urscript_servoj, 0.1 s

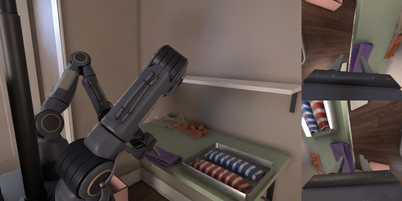R joints -10 46 27 128 -109 53 37, 423 -40 48, 58 -1 -82, -82 4 -58, 49. L joints 10 39 31 136 -119 49 31, 423 123 47, 57 1 -82, 82 4 57, 51. Torso joints 459. Base. Camera -93 -622 489, 64 74 -22, 76 -65 -1
servoj([-0.1790, 0.8000, 0.4687, 2.2373, -1.9079, 0.9332, 0.6380]) # right
rq_move(142) # right
servoj([0.1667, 0.6794, 0.5482, 2.3671, -2.0775, 0.8616, 0.5462]) # left
rq_move(137) # left
set_torso([0.459])
set_base([0.000, 0.000, 0.0000])

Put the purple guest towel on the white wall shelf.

servoj([-0.2081, 0.8583, 0.4398, 2.2764, -2.0760, 1.0307, 0.7851]) # right
rq_move(128) # right
servoj([0.1668, 0.7535, 0.5356, 2.4172, -2.2855, 0.9975, 0.6979]) # left
rq_move(128) # left
